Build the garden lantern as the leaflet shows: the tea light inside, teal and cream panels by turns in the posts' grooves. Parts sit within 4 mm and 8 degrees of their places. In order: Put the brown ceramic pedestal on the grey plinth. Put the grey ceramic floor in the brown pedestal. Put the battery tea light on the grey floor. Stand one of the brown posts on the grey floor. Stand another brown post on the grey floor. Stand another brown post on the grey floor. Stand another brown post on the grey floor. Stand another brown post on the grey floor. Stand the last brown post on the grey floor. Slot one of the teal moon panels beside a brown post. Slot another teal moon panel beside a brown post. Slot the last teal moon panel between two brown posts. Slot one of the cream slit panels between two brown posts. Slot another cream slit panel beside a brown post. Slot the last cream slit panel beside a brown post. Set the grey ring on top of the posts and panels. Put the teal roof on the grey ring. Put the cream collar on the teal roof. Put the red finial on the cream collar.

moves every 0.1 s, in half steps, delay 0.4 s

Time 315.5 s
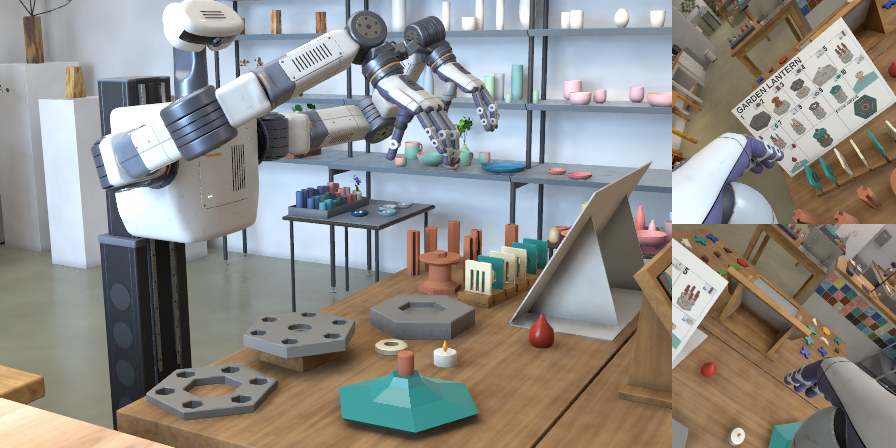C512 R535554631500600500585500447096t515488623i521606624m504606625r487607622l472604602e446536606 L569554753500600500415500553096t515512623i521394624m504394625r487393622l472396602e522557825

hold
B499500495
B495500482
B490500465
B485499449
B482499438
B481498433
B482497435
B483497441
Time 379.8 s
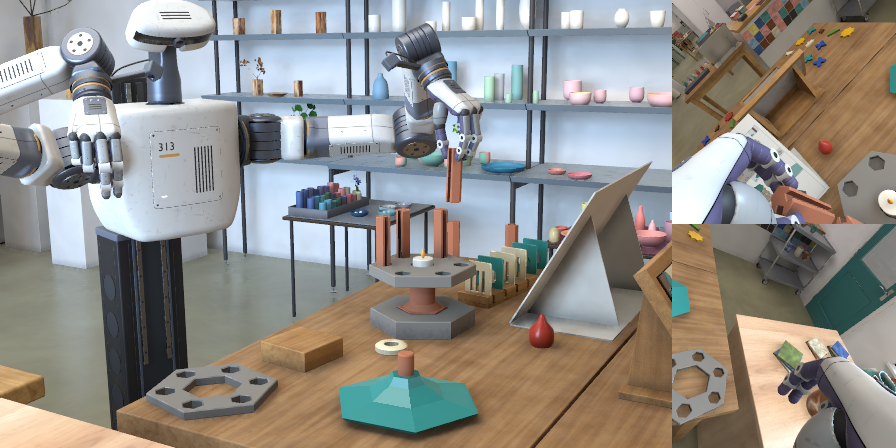C512 R411559600500600500529500404068t515506624i524588625m507588626r490541566l479539559e325539619 L554560674499600500427499568020t515472625i524437625m507436626r490457556l478459551e542558759

L499558498500492500500
L499544498
L500526500500498500500
L500512500
hold
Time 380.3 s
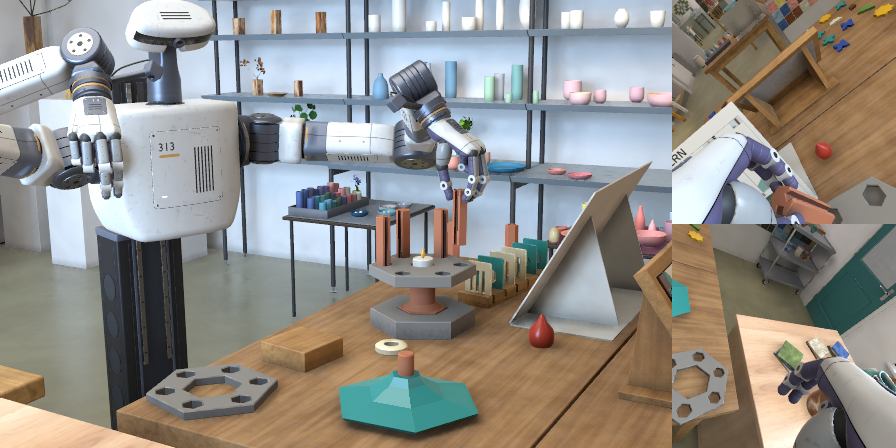C512 R411559600500600500529500404068t515506624i524588625m507588626r490541566l479539559e325540619 L555578662499600500415500552020t515472625i524437625m507436626r490457556l478459551e542565750

hold
Lt502485496i499506498m499510496
hold
L502500500502498499500
L504502499505496497500
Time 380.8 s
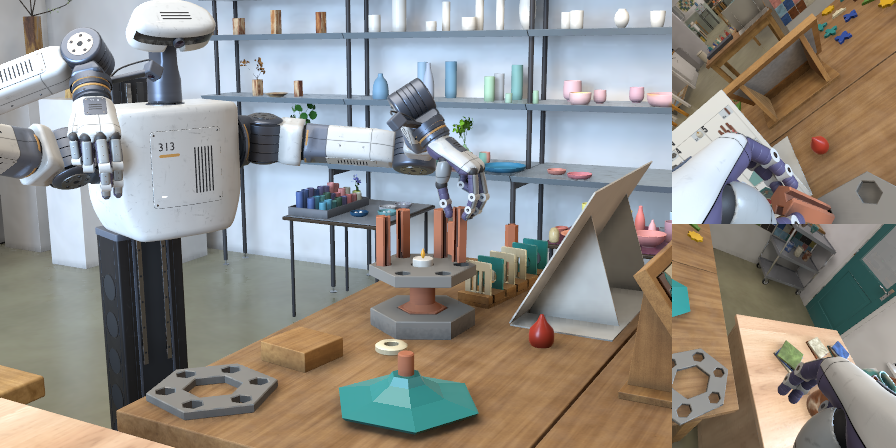C512 R411559601500600500529500404068t515506624i524588625m507588626r490541566l479539559e325540619 L555584661500600500414500550020t515472625i524437625m507436626r490457556l478459551e542568751

L504506499
L502508500
L500510502
L500512502
L500512500
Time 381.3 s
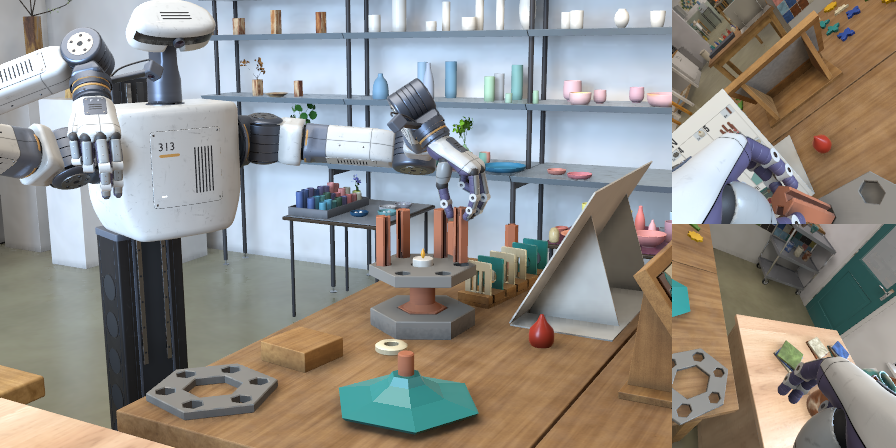C512 R411559601500600500529500404068t515506624i524588625m507588626r490541566l479539559e325540619 L555585661501600502413500549020t516472625i524437625m506436626r490457556l478459551e541567750

L500512498
L500512498
L500508500
hold
hold
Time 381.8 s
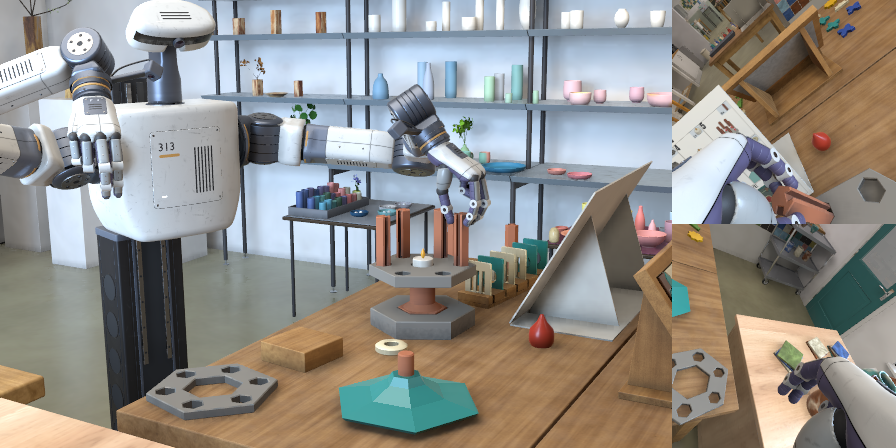C512 R411559601500600500529500404068t515506624i524588625m507588626r490541566l479539559e325540619 L555587662501600502413500549020t516472625i524437625m506436626r490457556l478459551e541568751

hold
Lt500491498i499503499m500506498
Lt500498500i500501500m500501500
L500498500t500502500i500498500m500498500
L500492500t500504500i500496500m500496500
L500480500t500507500i500492500m500492500r500501501l500501501
L500466502t500510499i500489500m500489499r500501502l501502503
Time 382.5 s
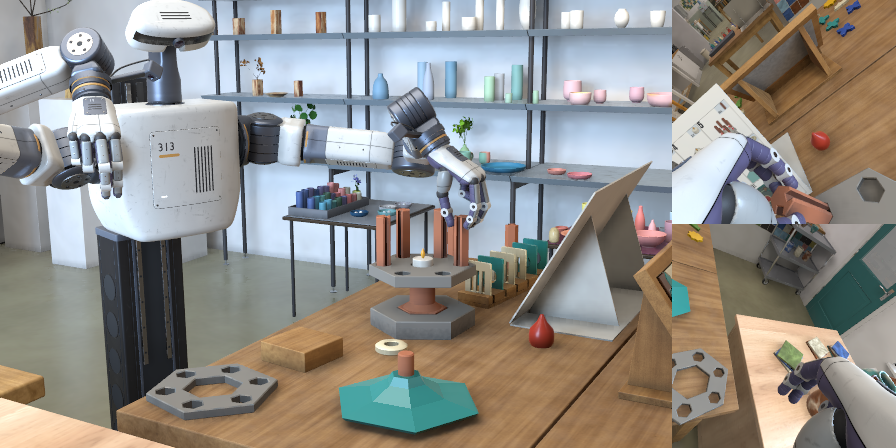C512 R411559601500600500529500404068t515506624i524588625m507588626r490541566l479539559e325540619 L555588661501600502413500549020t516472625i524437625m506436626r490457556l478459551e541569751

L500446510500504498500t499507499m500492499r500502506l501502505e503472505
L502436525500508498500t499503500r500501504
L506448559500516500500
L510472591500524502500i499500500r500500502l500500502
L511498612500530502500
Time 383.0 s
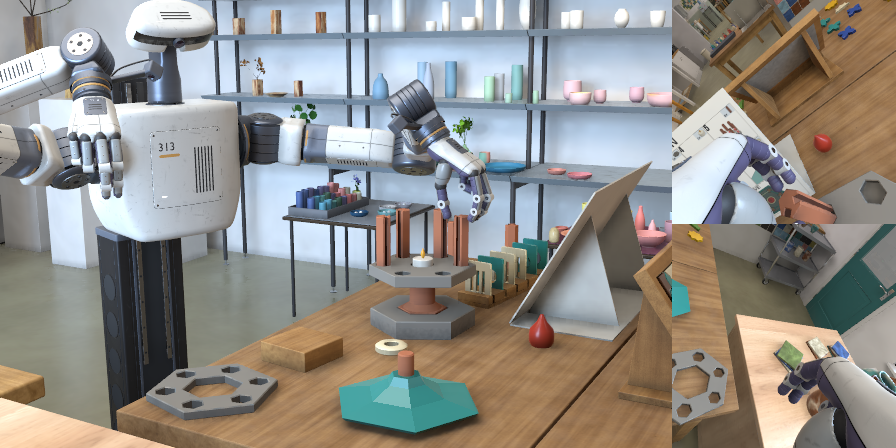C512 R411559600500600500529500404068t515506624i524588625m507588626r490541566l479539559e325540619 L555584662501600502413500549039t516481625i524427625m506426625r490458557l478460553e541568750

L513514614500534500500l500500502
L510526610500538500500r500500502
L511532606500538502500l500500502
L511534606500540502500r499500502
L511534606500540502500r499500502
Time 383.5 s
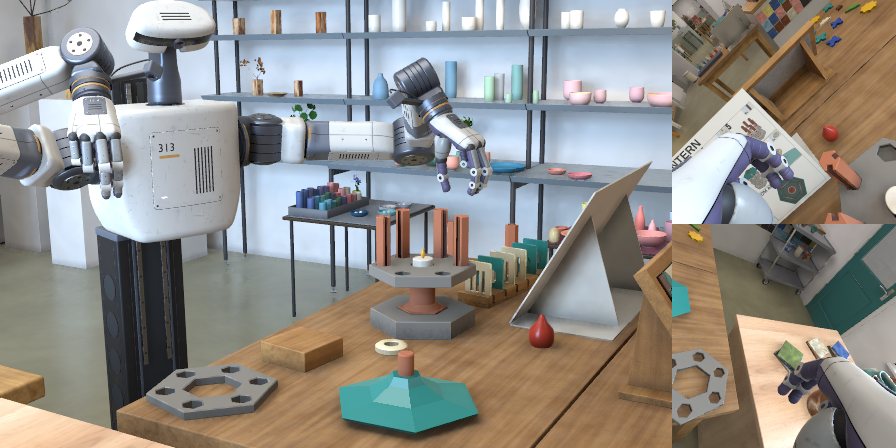C512 R411559601500600500529500404068t515506624i524588625m507588626r490541566l479539559e325540619 L557576680502600501423500564043t515482625i523424625m506424625r491459562l478461557e542564767

L511536606500540500500
L511536606500540500500
L511536606500540500500
L511534606500540502500
L511536606500540502500e441478555
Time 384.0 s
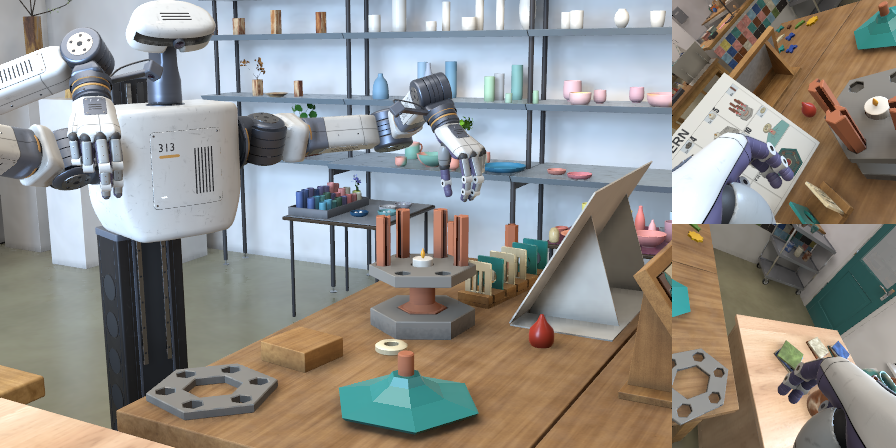C512 R411559601500600500529500404068t515506624i524588625m507588626r490541566l479539559e325540619 L560584707501600501449500586043t515482625i523424625m506424625r490459565l478461559e531561801

L511536604500542502500
L511536604502542500500
L511536606502542500500
L511536606502538500500
L511536606500536500500
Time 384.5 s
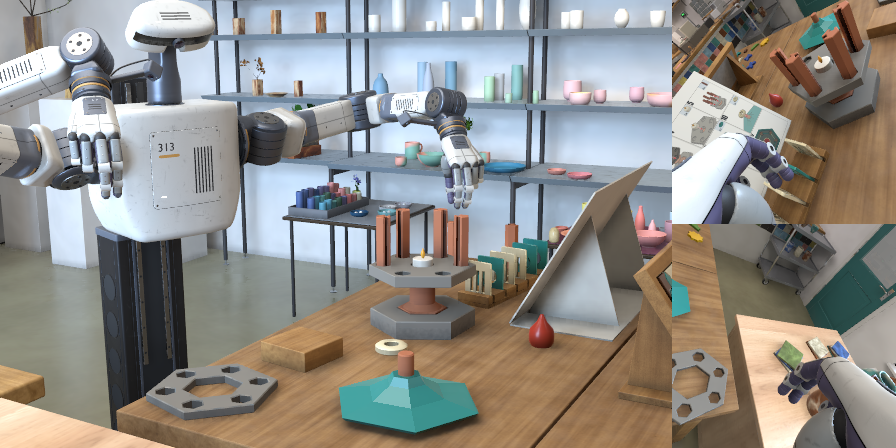C512 R411559601500600500529500404068t515506624i524588625m507588626r490541566l479539559e325540619 L562593733501600500481500598043t515482625i523425625m506424625r490459565l478461559e513551822

L510534599500532500500
L510530591502528500500
L508526576502520500500
L507522564502512500500
L504516549
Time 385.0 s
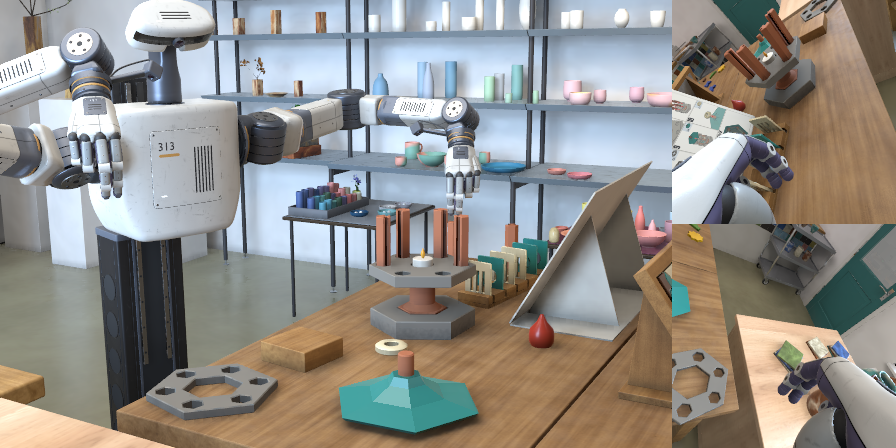C512 R411559600500600500529500404068t515506624i524588625m507588626r490541566l479539559e325540619 L565601759501600500513500599043t515482625i523425625m506424625r490459565l478461559e505551828

L504510534500504500500
L502506517
hold
hold
hold
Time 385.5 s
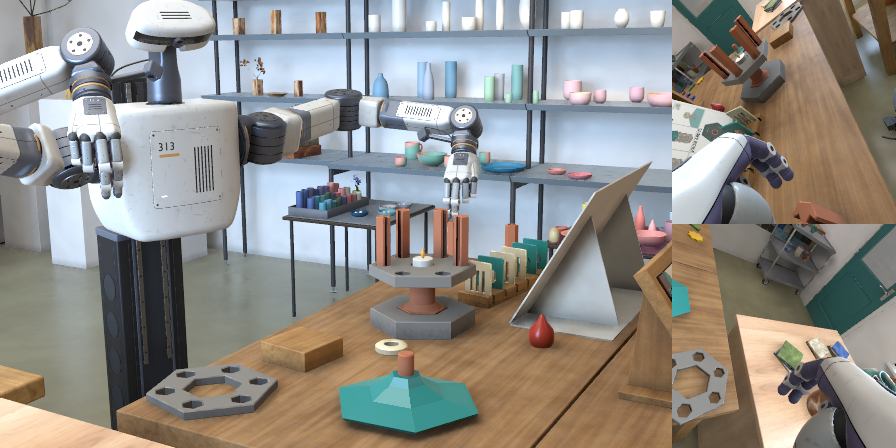C512 R411559601500600500529500404068t515506624i524588625m507588626r490541566l479539559e325540619 L566607776500600500526500597043t515482625i523425625m506424625r490459565l478461559e503551830

L500512500t500494499i500504500m500504500
L500526502502500500500
L500534500i500504500m500504500
L500532500502502500500t500497500i500504500m500504500
L500524500t500497500i500504500m500504500
L500518502i500504500m500504500
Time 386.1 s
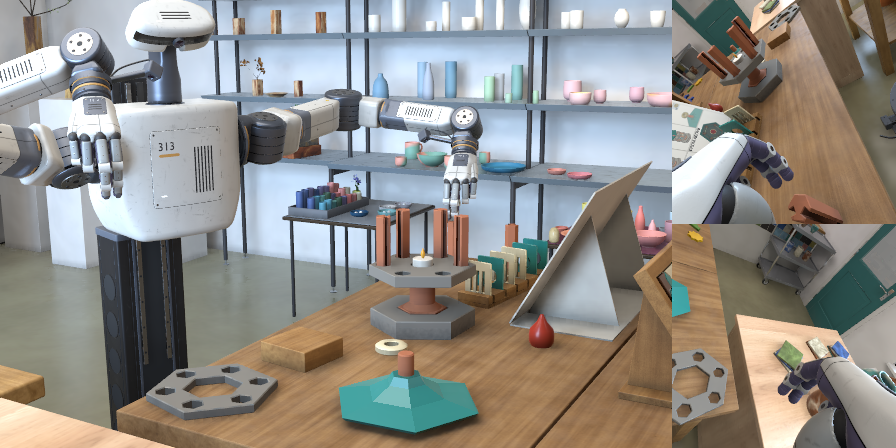C512 R411559600500600500529500404068t515506624i524588625m507588626r490541566l479539559e325539619 L566608777500600500527500596041t515481625i523425625m506425625r490459565l478461559e502551830

Lt500497500i500504500m500504500
Lt500497500i500504500m500504500
Lt500497500i500504500m500504500
Lt500501500i500502500m500504500
Li500499500m500504500
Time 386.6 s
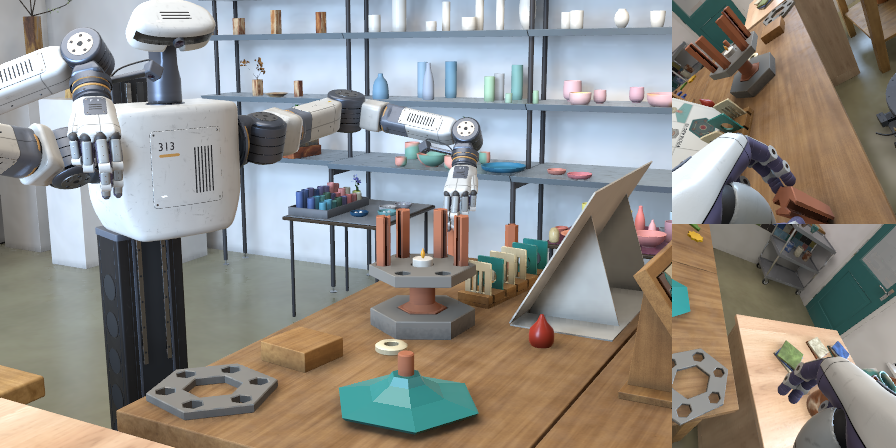C512 R411559600500600500529500404068t515506624i524588625m507588626r490541566l479539559e325539619 L566615777500600501527499596028t515475624i523432625m506431625r490459565l478461559e504552829

Lt500496499i500502499m500500499
Lt501489498i500505499m500502499r500500498l501500498
Lt501487498r500500497
Lt501490498m500504499l501499497
L499492498i499506498m500505498r500500497
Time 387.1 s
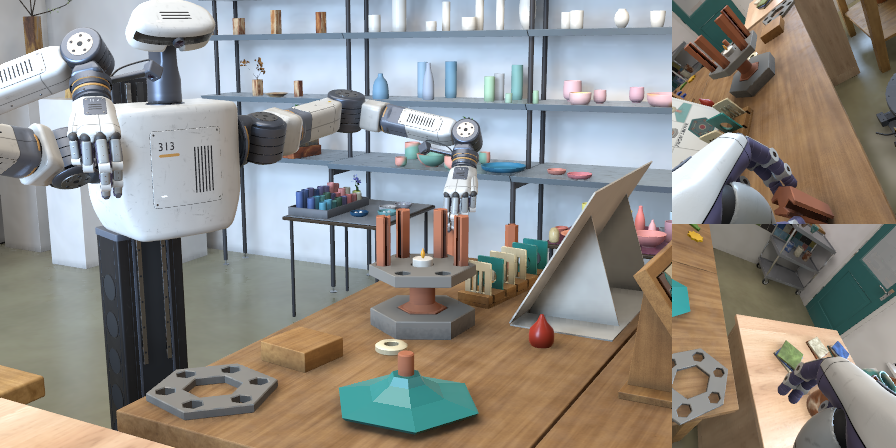C512 R411559600500600500529500404068t515506624i524588625m507588626r490541566l479539559e325539619 L566615778500600501527499596024t515475624i524435625m506436625r490459565l478461559e504552829

L498480493r500500497l501499498
L494464476t500491498l500500498
L485450451t501490498r500499497l500500498
L479442427500498500500t501489497l500500498
L473440411500496500500t501487496i499506498m500505498r500499497l500499498
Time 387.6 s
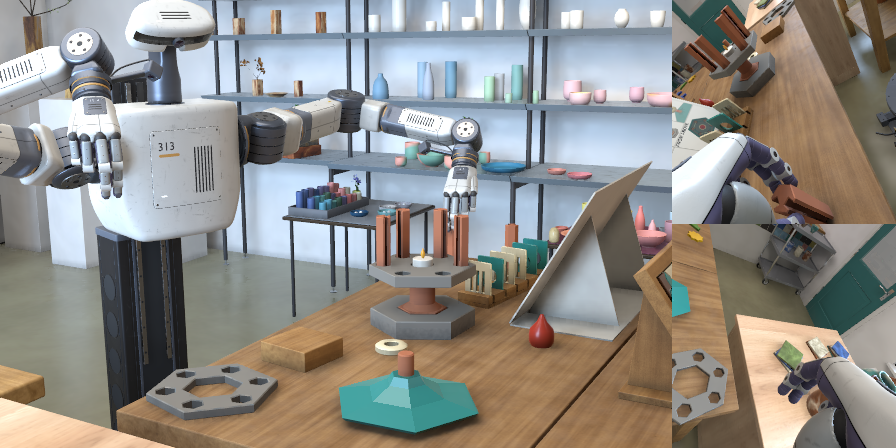C512 R411559601500600500529500404068t515506624i524588625m507588626r490541566l479539559e325539619 L566615777500600501527499596021t515472624i524436626m506435625r490459562l479460556e503552830

L471440402t501486496i499507498m500506498l500499498
L467440399498496501500r500499498l500499498
L470440398498494501500r500499498
L468440397l500499499
L470440398500494500500
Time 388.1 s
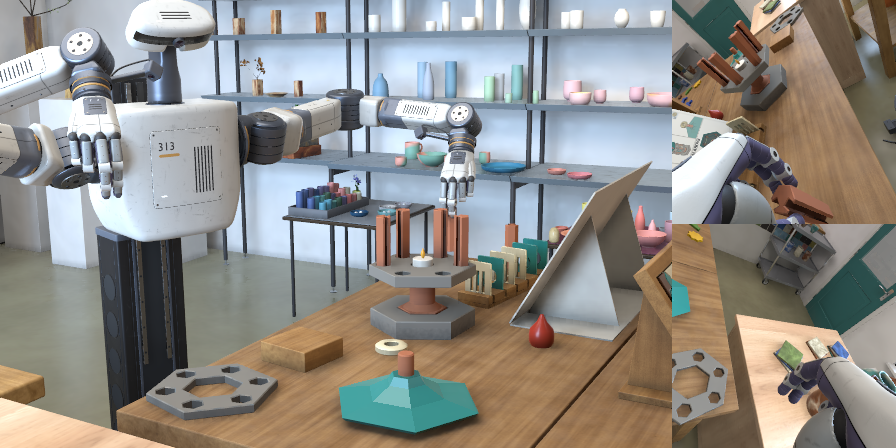C512 R411559601500600500529500404068t515506624i524588625m507588626r490541566l479539559e325539619 L563603765500600501526499597021t515472624i524436625m506436625r490458558l478460553e504551829

L469440400500494500500
L470440398500494500500
L467440399498494500500
L468440397
L469440400500494502500
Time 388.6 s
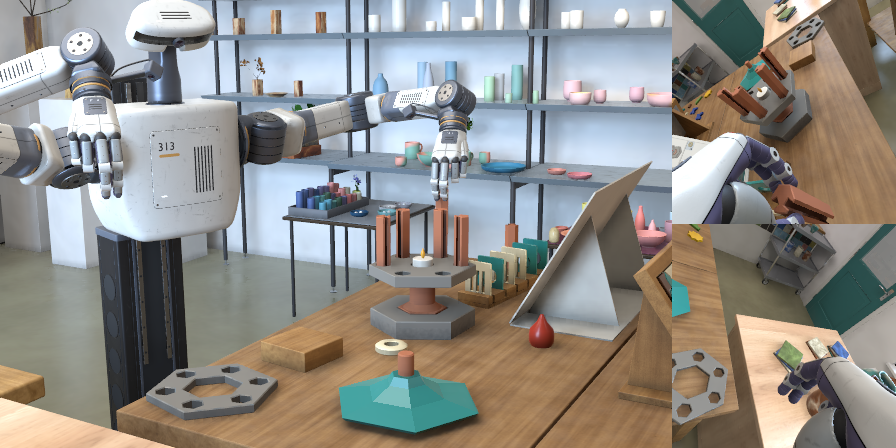C512 R411559601500600500529500404068t515506624i524588625m507588626r490541566l479539559e325539619 L555589739500600501522499597021t515472624i524436625m507436625r490457556l478458551e512552823

L470440398500494502500
Re500502500 L470440398500494500500t502487497i498508498r500499500e558512393
L468442397498494500500e552502389
L468446397e539494386
L465458392500496500500e533492385
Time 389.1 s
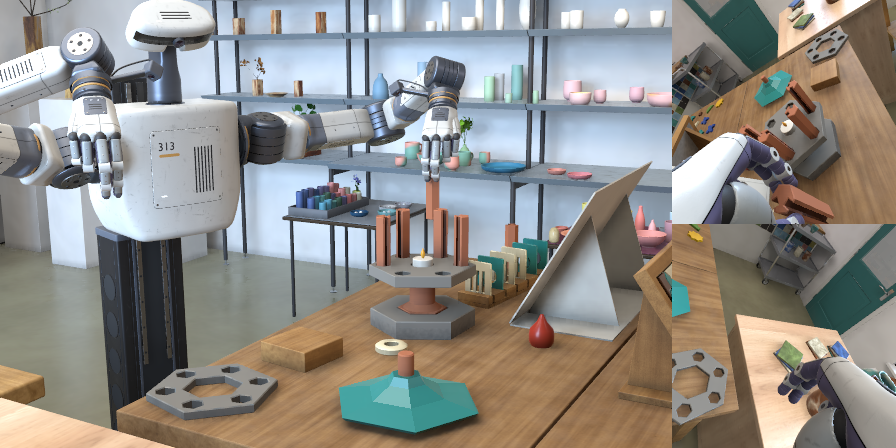C512 R411559601500600500529500404068t515506624i524588625m507588626r490541566l479539559e325539619 L547574714500600501518499598021t515472624i524436625m507436625r490457556l478458551e528559806

L465468390500494500500
L466482387500494500500
L466496387498494500500
L467520391
L469546400498496500500
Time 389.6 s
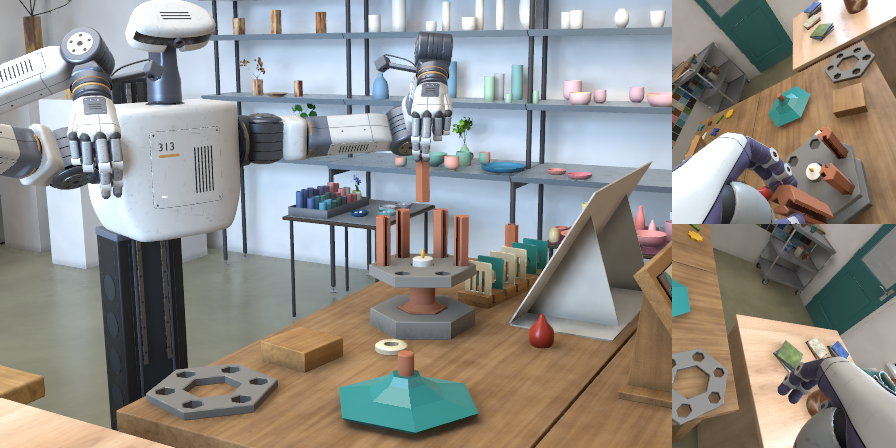C512 R411559601500600500529500404068t515506624i524588625m507588626r490541566l479539559e325540619 L540560688499600500513500599021t515472624i524436625m507436625r490457556l478458551e540559778

L475568418500496500500
L480580439500496500500
L486580457e498530485
L489572468498498500500e499524496
L493556478
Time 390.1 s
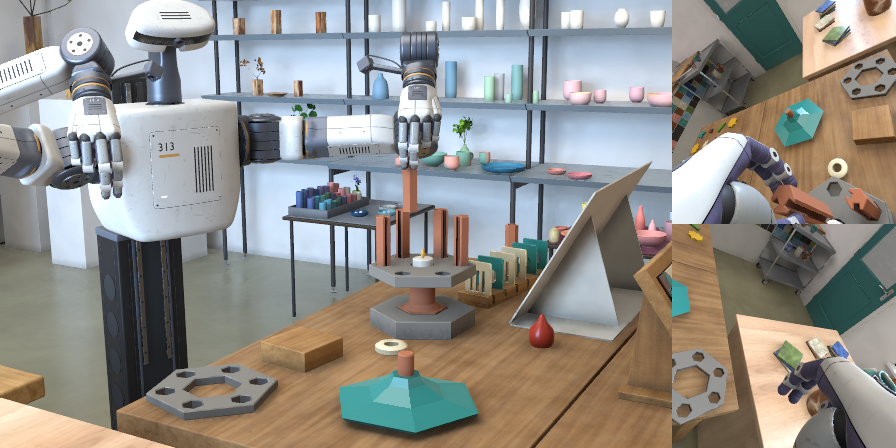C512 R411559600500600500529500404068t515506624i524588625m507588626r490541566l479539559e325540619 L531562661499600500509500600021t515472624i524436625m507436625r490457556l478458551e542558752

L496542484
L496524491
L497512495
hold
hold
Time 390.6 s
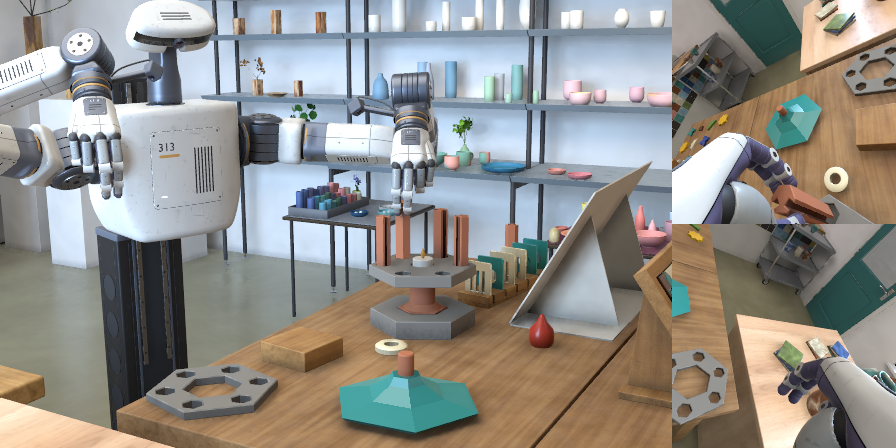C512 R411559601500600500529500404068t515506624i524588625m507588626r490541566l479539559e325540619 L528580649499600500507500600021t515472624i524436625m507436625r490457556l478458551e541565748

hold
L501504502500500502500
L503508503
L503512503501500502500
L502512500
L500512500
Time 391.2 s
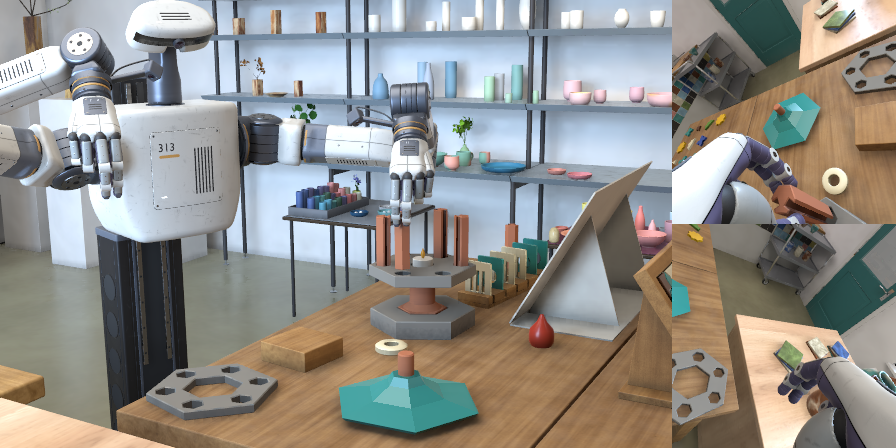C512 R411559600500600500529500404068t515506624i524588625m507588626r490541566l479539559e325540619 L527583648499600500507500600021t515472624i524436625m507436625r490457556l478458551e541567747

L498512500
L500512500
L500512500
L500508500
hold
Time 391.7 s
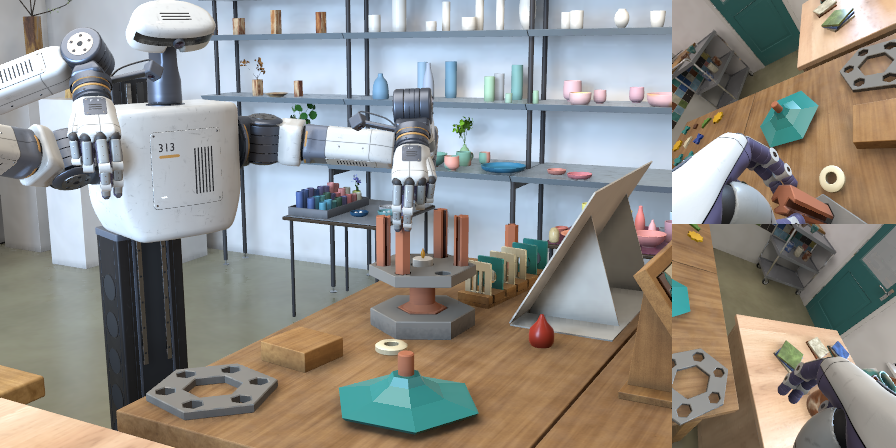C512 R411559600500600500529500404068t515506624i524588625m507588626r490541566l479539559e325540619 L528586648498600501507500600021t515472624i524436625m507436625r490457556l478458551e541568748

L500502500
hold
hold
Lt501492498i499504499m500503499
L500500500t500499500i500501500m500501500
L500496500t500502500i500498500m500498500
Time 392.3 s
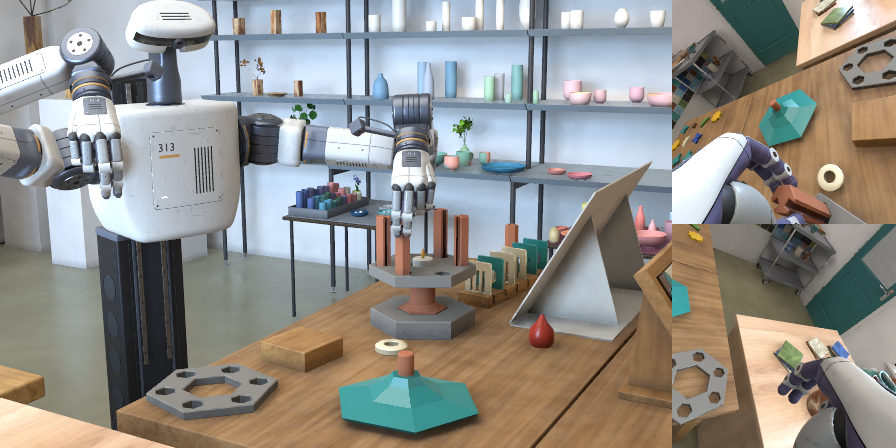C512 R411559601500600500529500404068t515506624i524588625m507588626r490541566l479539559e325540619 L528588648498600500507500600021t515472624i524436625m507436625r490457556l478458551e541569748

L500492500t500504500i500496500m500496500
L500480500t500509500i500490500m500490500r500501502l500501501
L500464502t500509500i500490500m500490500r500502503l501502503
L501440502t500505500r500502507l501502506
L506426510500498500500r500500505l501501503
L521422532r500501503l500500502
L536434561500496500500r500500502l500500502
L553456585500494500500r500500502
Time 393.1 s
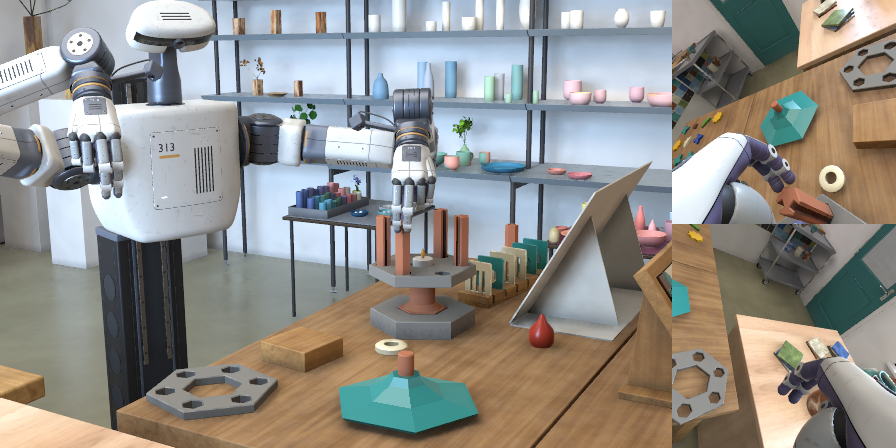C512 R411559600500600500529500404068t515506624i524588625m507588626r490541566l479539559e325540619 L528585648498600500507500600039t515481624i524427626m507427625r490458558l478459552e541567748

L558480597500492500500r500500502e504494592
L560498599500492500500r500500502l500500502e498500598
L562502600500490500500e493500601
L561502602500490500500r500501501
L559504601500490500500r500501501l501501501
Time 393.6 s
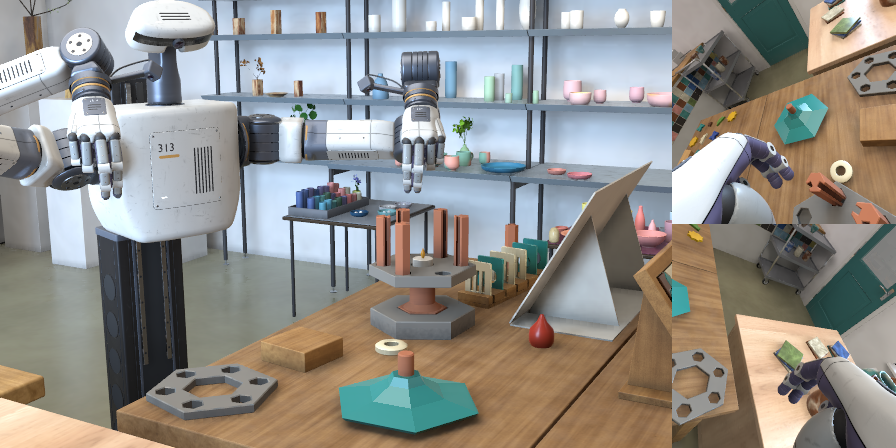C512 R411559600500600500529500404068t515506624i524588625m507588626r490541566l479539559e325540619 L534569659498600500504500600043t515482624i524424625m507424625r490459564l478460557e542561754

L558514599500490500500
L557528595502490500500
L557538593502490500500
L558544591500490500500
L556548590500490498500
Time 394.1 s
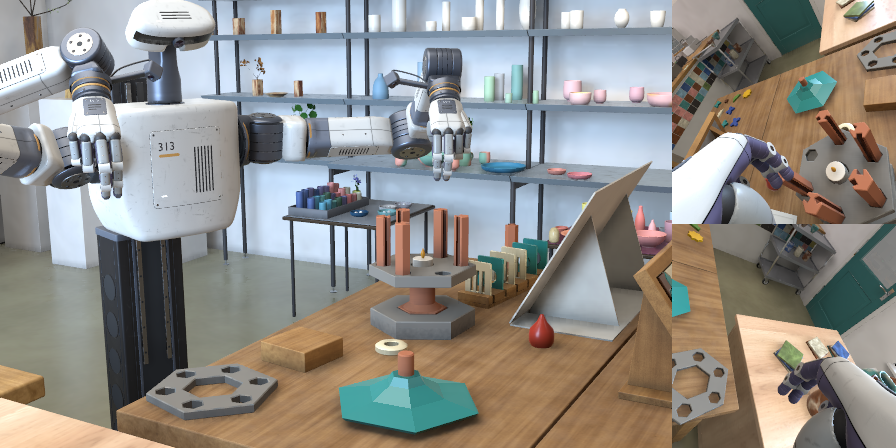C512 R411559600500600500529500404068t515506624i524588625m507588626r490541566l479539559e325540619 L549569684498600499496501600043t515482624i524424625m507424625r490460566l478460559e540561778

L555550592500490498500
L553550592500490500500
L555548592500490500500
L555548592500490500500
L556548590500490498500
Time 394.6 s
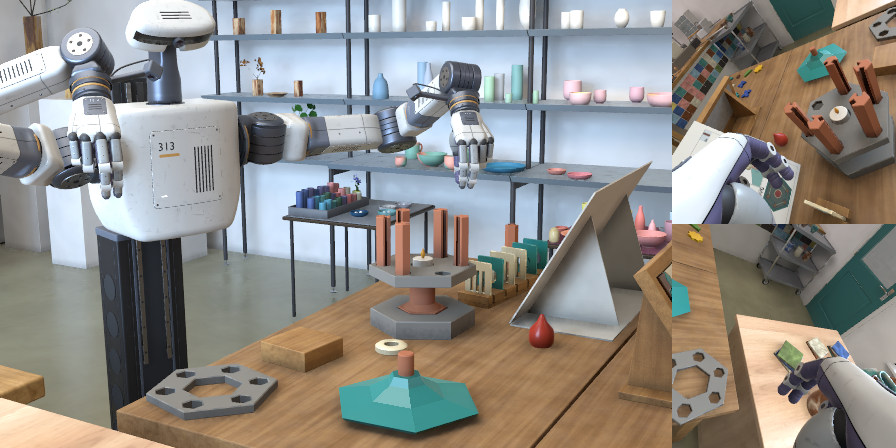C512 R411559600500600500529500404068t515506624i524588625m507588626r490541566l479539559e325540619 L563578707498600499487500599043t515482624i524424625m507424625r490460566l479461560e532561800

L556550590500490498500e471490534
L556550590500490498500
L553548592500490500500
L554548590502492500500
L551546585502492500500
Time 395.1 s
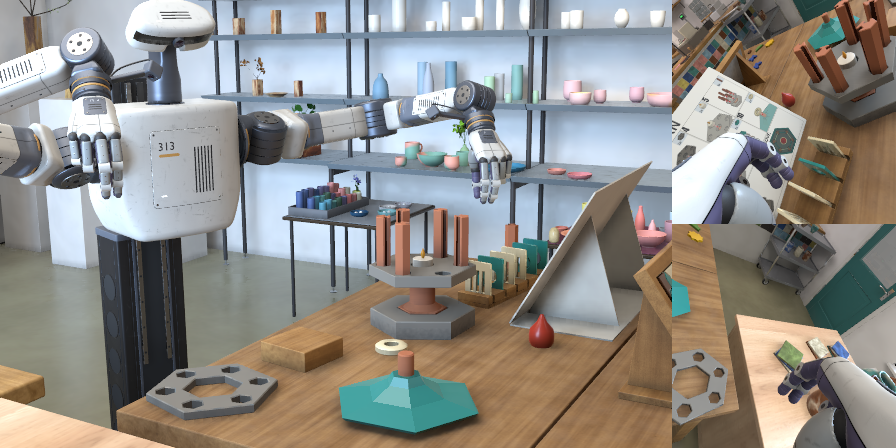C512 R411559601500600500529500404068t515506624i524588625m507588626r490541566l479539559e325540619 L577590730499600499479501598043t515482624i524424625m507424625r490460566l479461560e521555814

L545542575
L539534565500496498500
L533528551
L523520539500498500500
L516516527
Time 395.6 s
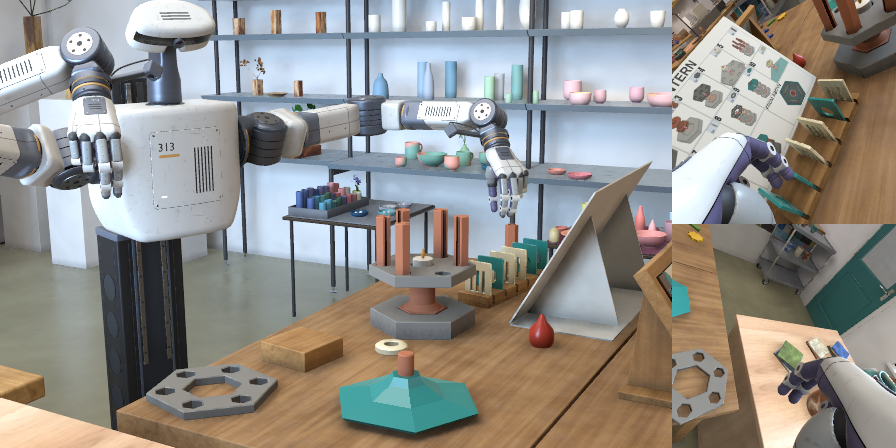C512 R411559601500600500529500404068t515506624i524588625m507588626r490541566l479539559e325540619 L590602752499600499471500596043t515482624i524424625m507424625r490460566l479461560e517554818

L509508515
hold
L500500502
hold
hold
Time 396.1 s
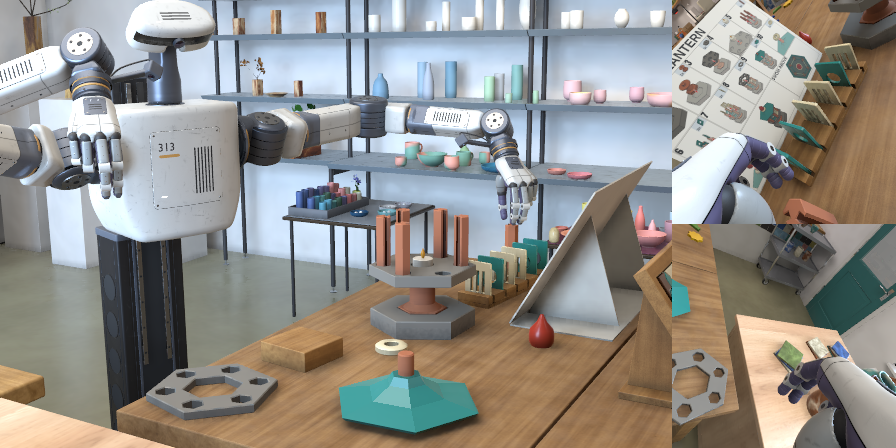C512 R411559601500600500529500404068t515506624i524588625m507588626r490541566l479539559e325540619 L598608765499600499469501595043t515482624i524424625m507424625r490460566l479461560e518555818

L500510500500498498500t500495500i500505500m500505500
L502522499
L502528499502498499500t500495500i500505500m500505500
L502526499t500496500i500505500m500505500
L500520500t500496500i500505500m500505500
L500514500t500496500i500505500m500505500
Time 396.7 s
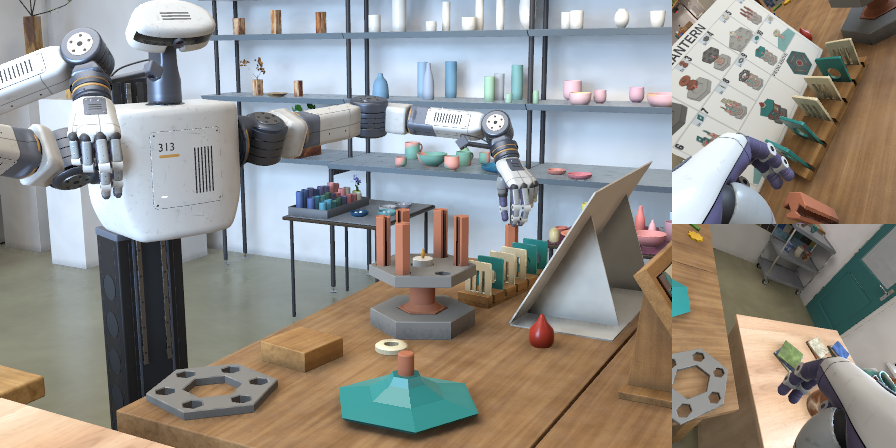C512 R411559600500600500529500404068t515506624i524588625m507588626r490541566l479539559e325540619 L598610766500600500468500595038t515480624i524426625m507427625r490460566l479461560e518555818

Lt500496500i500505500m500505500
Lt500496500i500505500m500505500
L500502500t499500500i500506500m499500500
Lt500496499i500502499m500501499
L500502500t501489497i499503498m500503498r500500498l500499498
